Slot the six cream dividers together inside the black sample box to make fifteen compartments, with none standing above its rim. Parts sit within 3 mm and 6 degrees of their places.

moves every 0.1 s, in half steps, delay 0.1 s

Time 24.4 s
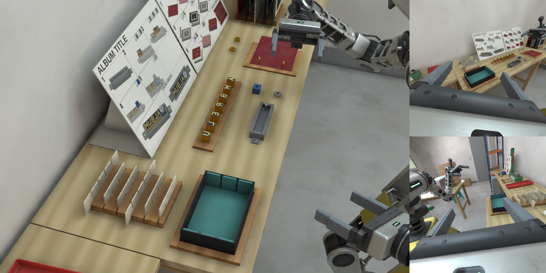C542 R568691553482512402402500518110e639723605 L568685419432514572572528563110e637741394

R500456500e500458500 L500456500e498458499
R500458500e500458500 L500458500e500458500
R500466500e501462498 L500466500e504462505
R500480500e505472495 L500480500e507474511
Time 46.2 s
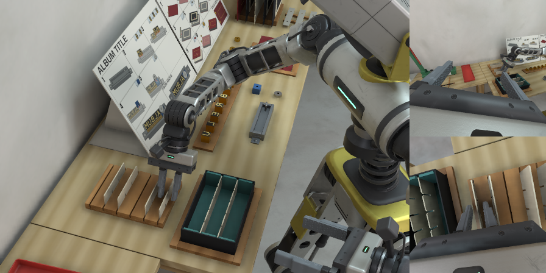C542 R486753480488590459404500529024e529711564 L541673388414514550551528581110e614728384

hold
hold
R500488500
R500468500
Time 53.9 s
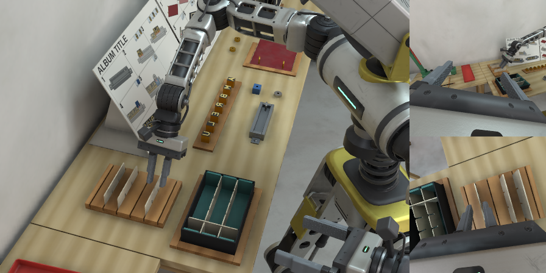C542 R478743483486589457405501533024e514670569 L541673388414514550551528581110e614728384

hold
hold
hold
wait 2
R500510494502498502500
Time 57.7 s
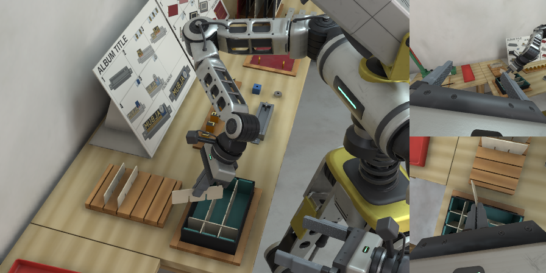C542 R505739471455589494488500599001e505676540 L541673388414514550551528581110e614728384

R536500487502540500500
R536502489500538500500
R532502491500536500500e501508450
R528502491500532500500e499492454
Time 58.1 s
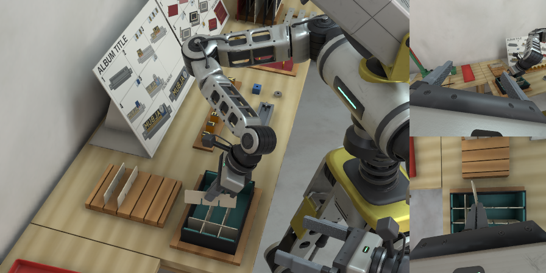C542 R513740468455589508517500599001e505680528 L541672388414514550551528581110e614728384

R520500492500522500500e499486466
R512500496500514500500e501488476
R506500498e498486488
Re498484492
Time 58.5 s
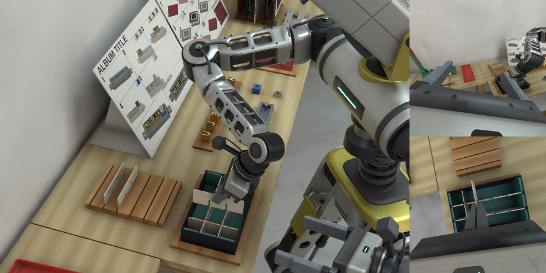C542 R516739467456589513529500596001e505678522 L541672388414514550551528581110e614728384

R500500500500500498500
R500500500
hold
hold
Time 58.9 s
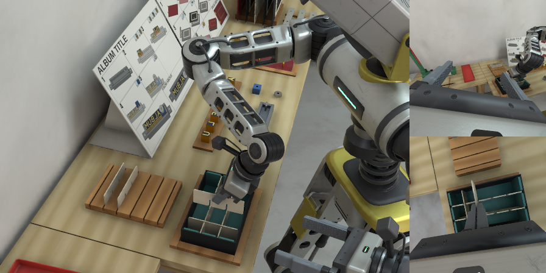C542 R516740467457589513529500596001e505676522 L541673388414514550551528581110e614728384

R500508498500500502500
R502518498
R502526498
R500532500
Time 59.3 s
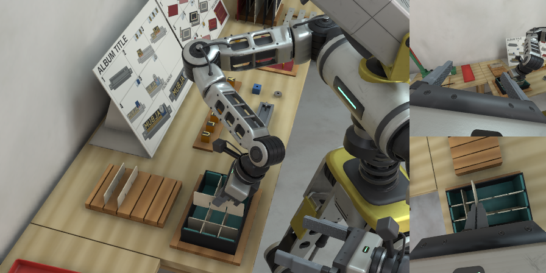C542 R516742467456589513529500596001e505678521 L541673388414514550551528581110e614728384

R500544500
R500548500
R500538500
R500526500
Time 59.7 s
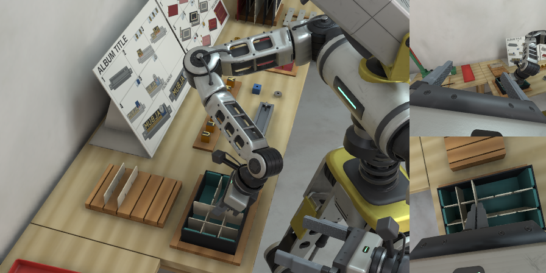C542 R516752467456589513529500596001e506683520 L541673388414514550551528581110e614728384

R500512500
R500504500
hold
hold
R500500500500500500523
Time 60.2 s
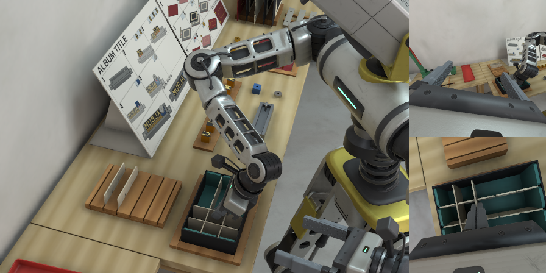C542 R516753467456589513529500596001e507684520 L541673388414514550551528581110e614728384

hold
hold
hold
R500496500
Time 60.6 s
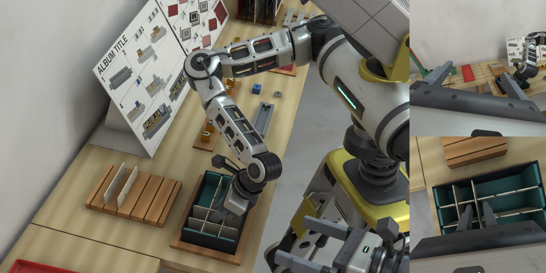C542 R516753467456589513529500596024e507684520 L541673388414514550551528581110e614728384

R500478500
R498458500500498500500
R488442504500490500500e490458516
R476440509500482500500e487448532
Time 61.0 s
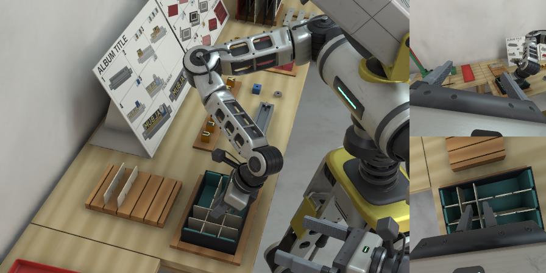C542 R516747467456589512527500596024e506682521 L541673388414514550551528581110e614728384

R462460515500472500500
R452488517500464502500
R450502519500460502500
R450504519500460500500
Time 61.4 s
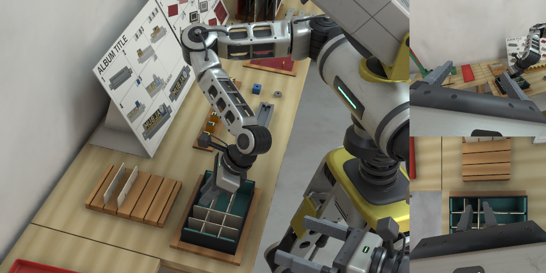C542 R506741471453588500501500600024e504672534 L541673388414514550551528581110e614728384

R450502519500462500500
R450502517498462500500
R452504517498460500500
R452504519500460502500e513478558
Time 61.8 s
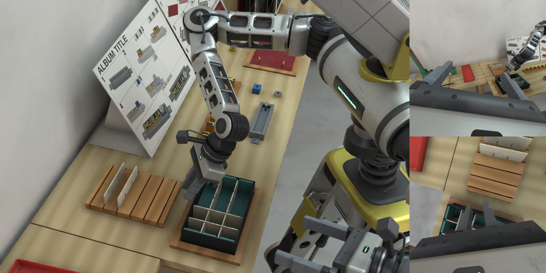C542 R495741474455588486472501596024e506668549 L541673388414514550551528581110e614728384

R452502519500460502500
R452502517498460500500
R452502519498462500500
R452502521500462502500
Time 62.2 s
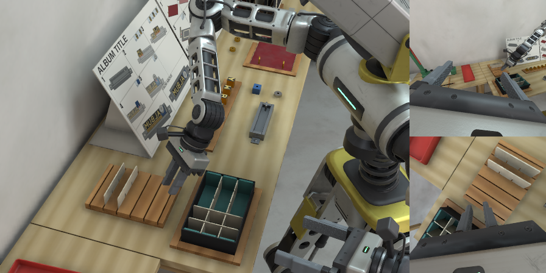C542 R484742479461588473446501584024e509665559 L541672388414514550552528581110e614728384

R454502519500460502500
R454504519500460500500e510484518
R452504519500460500500e506482510
R454504519500460500500
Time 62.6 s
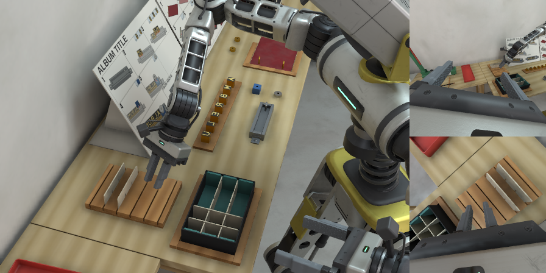C542 R474743483470588463424501564024e511662564 L541672388414514550551528581110e614728384

R454502521500460502500
R454502521500460502500
R460502519500464502500
R466502515500468502500
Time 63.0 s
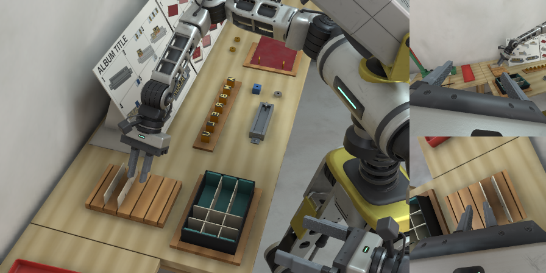C542 R465743487479588457410500544024e512662565 L541673388414514550551528581110e614728384

R476502511500476500500
R486502506498484500500
R494500502
R496500502
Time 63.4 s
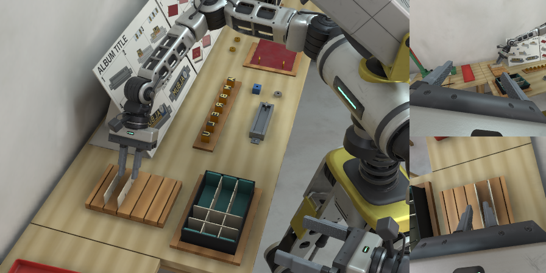C542 R461743489486587453404500529024e512667565 L541673388414514550551528581110e614728384

R500500500502500500500
hold
R500500500
hold
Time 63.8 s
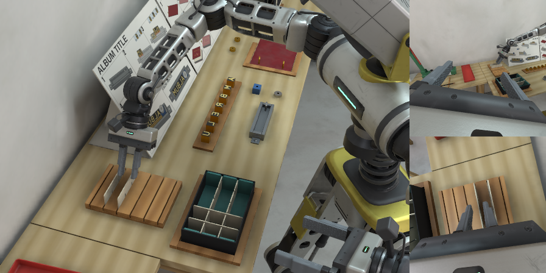C542 R460743489486588454404500529024e512667565 L541673388414514550551528581110e614728384

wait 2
R498510494
R498520490
R498532492
R498538498
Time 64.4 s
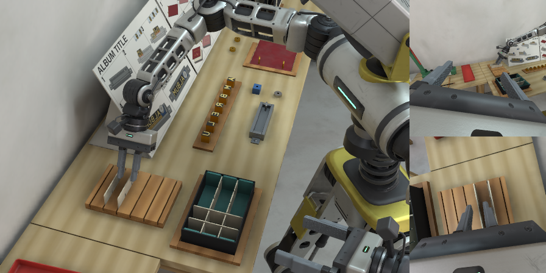C542 R460746487486588454404500529024e511669562 L541673388414514550551528581110e614728384

R500532500
R500520500
R500510500
hold
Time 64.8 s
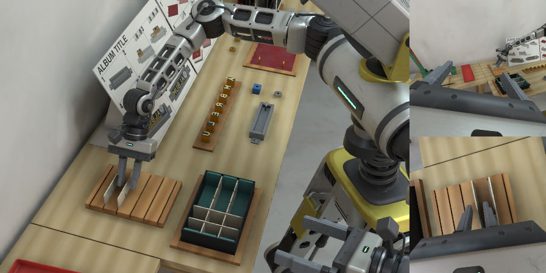C542 R460752487486588454404500529024e510672561 L541673388414514550551528581110e614728384

hold
R500500500500498500476
hold
R500500500
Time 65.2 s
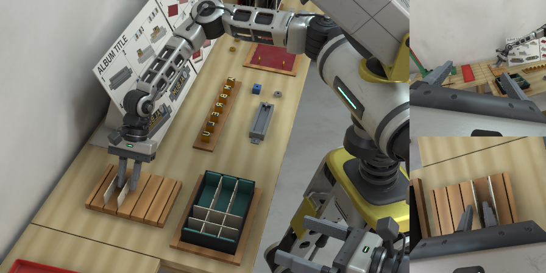C542 R460752487486588454404500528001e510672561 L541673388414514550551528581110e614728384

hold
R500496500
R500478500
R502456500500502500500
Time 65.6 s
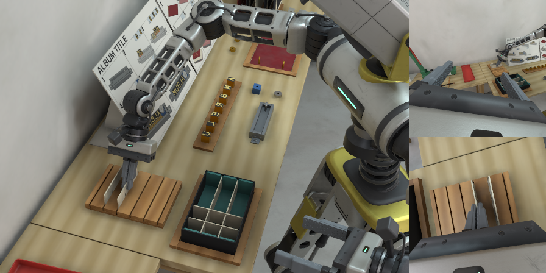C542 R460752487486588454404500529002e510672561 L541673388414514550551528581110e614728384

R512436498500510500500e506456520
R524432499500518500500e513444526
R536454497500528500500e512452520
R548484497500536500500
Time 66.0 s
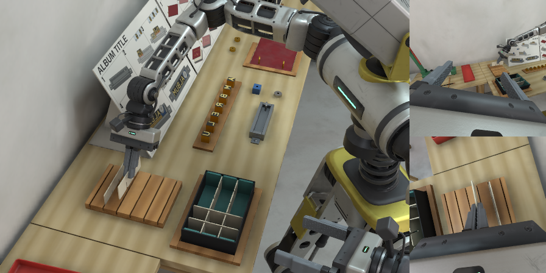C542 R463740487483587455406500535002e512663565 L541672388414514550551528581110e614728384

R552500497500538498500e510484514
R552502497500540498500e508506514
R552502499500540500500e506512512
R552502499500540500500e502508506
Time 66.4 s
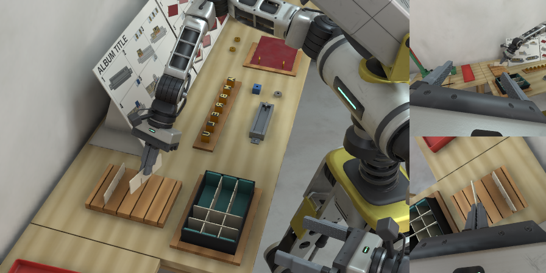C542 R475738486470588462422500562002e514660569 L541672388414514550552528581110e614728384

R552502499500540500500e496508494
R552502497500542500500
R552500497500542500500
R552502499500540500500
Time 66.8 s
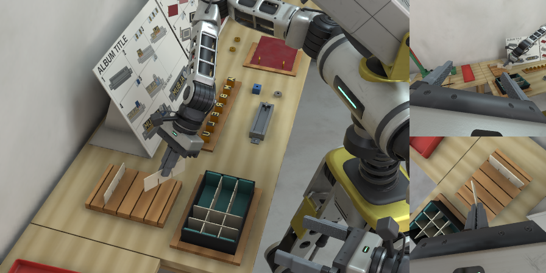C542 R485739486461587471440499580002e513662568 L541672388414514550551528581110e614728385

R552502499500540500500
R554502499500540500500
R554502499500540500500e479514456
R554504501500540500500e479514448
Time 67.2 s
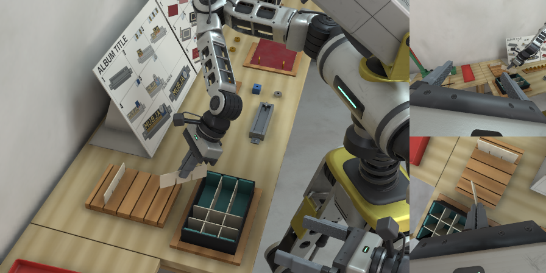C542 R496739486454587484467500594002e510666562 L541673388414514550551528581110e614728385

R556504501500540498500
R556502499500540498500e481516440
R556500499500540500500e484516434
R556502501500540500500e490524432
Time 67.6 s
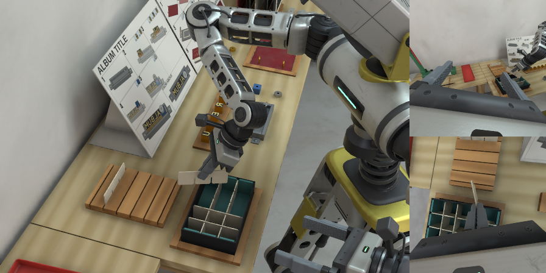C542 R509739486451587499499500600002e505670547 L541673388414514550551528581110e614728384

R550502501500536500500
R544502499500530500500
R532502499500522500500
R518502500500514500500
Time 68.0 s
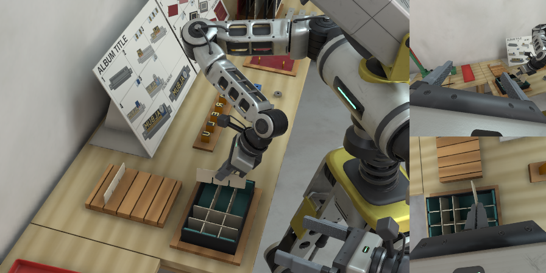C542 R520740486452587511524500597002e504676536 L541673388414514550551528581110e614728384

R508500500
R504500500500502500500
hold
hold
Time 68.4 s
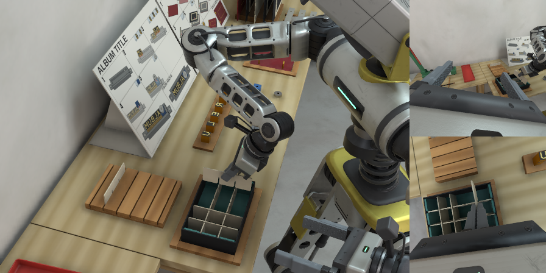C542 R522740486453587514528500596002e504677535 L541673388414514550551528581110e614728384

hold
R500510500500502498500
R500518500
R500526500
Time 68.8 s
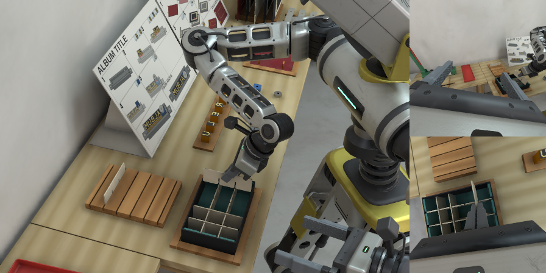C542 R522742486454588514529500596002e505678535 L541673388414514550551528581110e614728384

R500532500
R500540500
R500546500
R502540500
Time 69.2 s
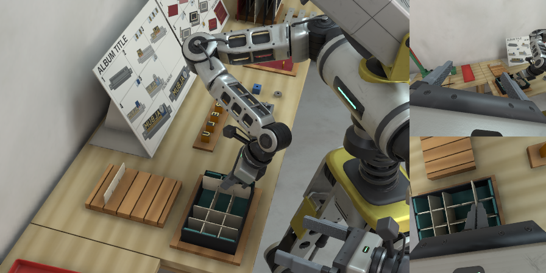C542 R522749486454588514529500596002e505681535 L541673388414514550551528581110e614728384

R502528500
R500512500
R500504500
hold
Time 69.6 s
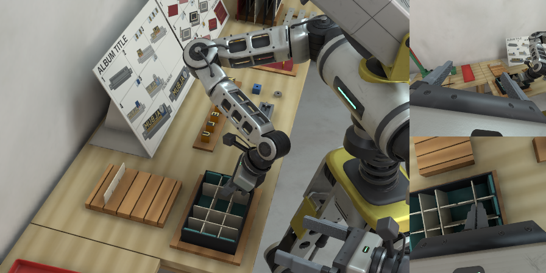C542 R522753486454588514529500596002e506685534 L541673388414514550551528581110e614728384

R500500500500500498500
hold
hold
R500502500500500500522
hold
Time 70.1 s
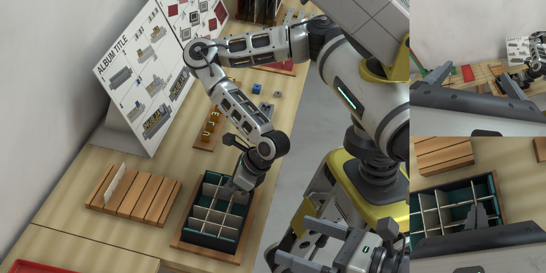C542 R522754486454588514529500596019e506685535 L541673388414514550551528581110e614728384

hold
hold
R500496500
R500480500e496484500
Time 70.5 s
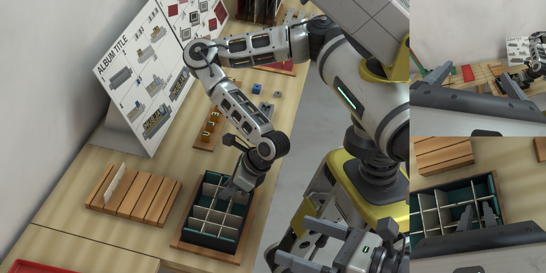C542 R522754486454588514529500596024e506685535 L541673388414514550551528581110e614728384

R498462500e494472500
R488444500500494500500
R476436501500484500500
R460456503500474500500
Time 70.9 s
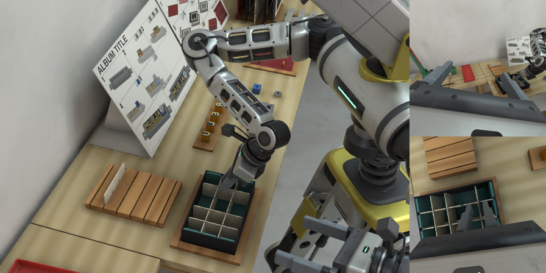C542 R520744486454588512526500597024e505680536 L541673388414514550551528581110e614728384

R446486503500468500500
R440500505500464500500
R440502505500464500500
R442502503500464500500e513470556
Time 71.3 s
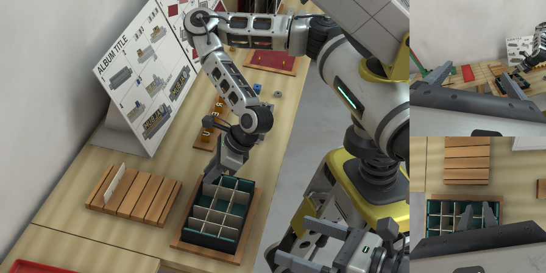C542 R509741487452588501502500600024e505671547 L541673388414514550551528581110e614728384

R442504503500462500500e517476550
R442502503500462500500e517478550
R442502505500464502500e517484546
R444502505498464502500e519484538
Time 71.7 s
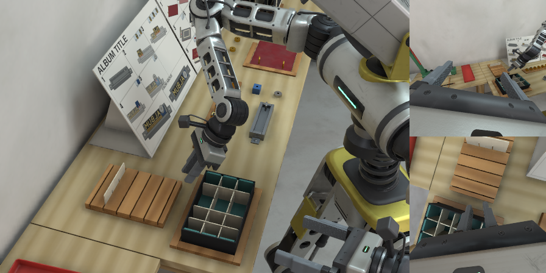C542 R495742488454588487471499596024e510665561 L541672388414514550551528581110e614728384

R444502503498464500500e517482536
R444502503500462500500
R444502505500462500500
R444504505500464500500
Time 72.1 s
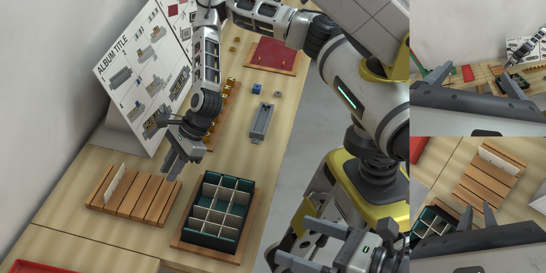C542 R482742489460588474446500584024e513662567 L541673388414514550551528581110e614728384

R444502505500464500500
R446502505500462500500e504504506
R444500505500462500500
R444502505500462500500
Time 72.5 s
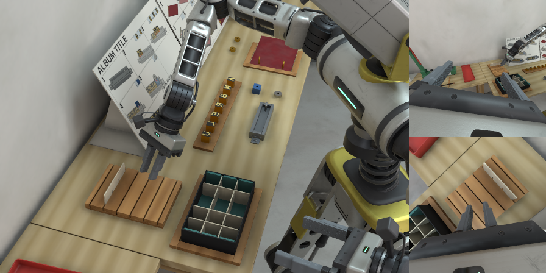C542 R472743489467588465428500569024e514661568 L541673388414514550551528581110e614728384

R444502505500462502500
R446504505500462502500
R448502505500464500500
R452502505500468500500
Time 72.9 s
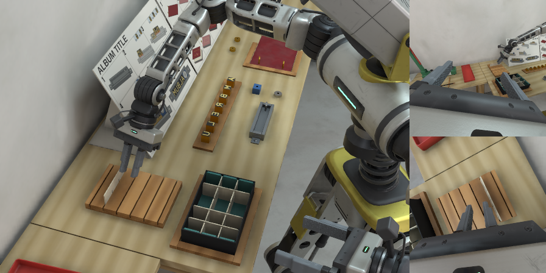C542 R458743491479588457411500545024e512665565 L541672388414514550551528581110e614728384

R462502503500472502500
R474502503500478502500
R484500502500486500500
R492500500
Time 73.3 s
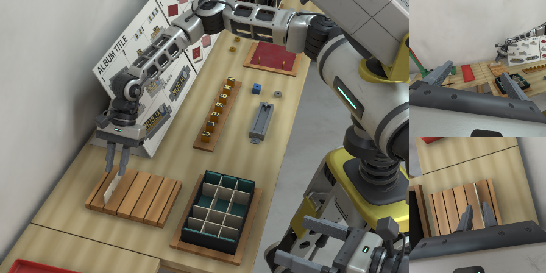C542 R452743491486588454404500530024e510669561 L541673388414514550551528581110e614728384

R496500500
hold
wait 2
R500510496
R500520492
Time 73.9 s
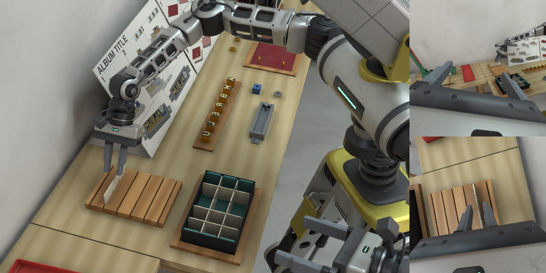C542 R452744491486588454404500529024e510670561 L541672388414514550551528581110e614728384

R498532492
R498538496
R500532498
R500522500498498502500
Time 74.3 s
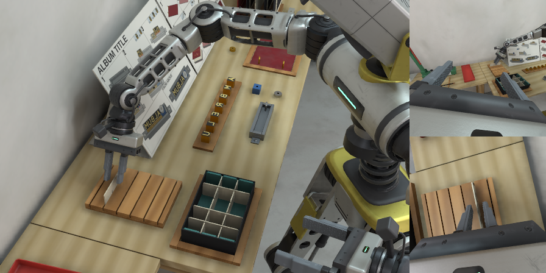C542 R451751490486588454404500529024e509674558 L541673388414514550551528581110e614728384

R500510500
R500504502500500500500
hold
R500498500500500500476
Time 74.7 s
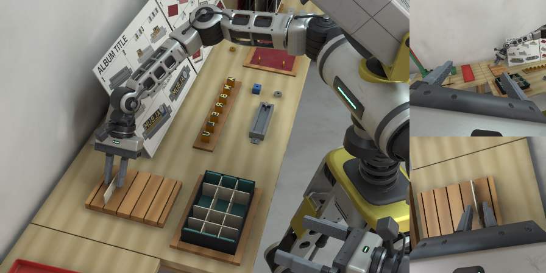C542 R451752490486587453404500529024e509675558 L541673388414514550551528581110e614728384

hold
R500500500
hold
R500498500
R500482500
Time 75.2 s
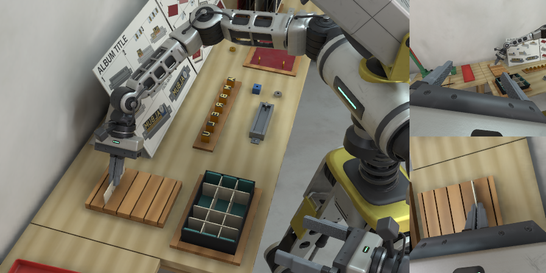C542 R451752490486587453404500529002e509675558 L541673388414514550551528581110e614728384

R500462500
R508440498500506500500
R520428494502516500500
R536450491502526500500e511444524
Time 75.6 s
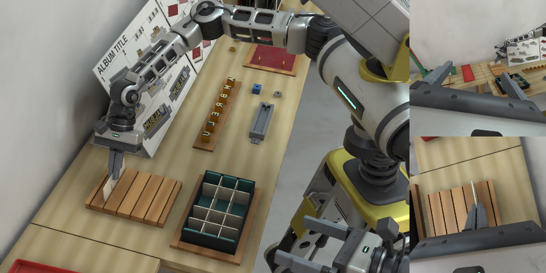C542 R453743490484587454405500532002e510667562 L541673388414514550551528581110e614728384

R548480489500532500500e510454518
R554498487498534498500e508458510
R554500487498536498500e506476508
R554502487500538498500e504496506
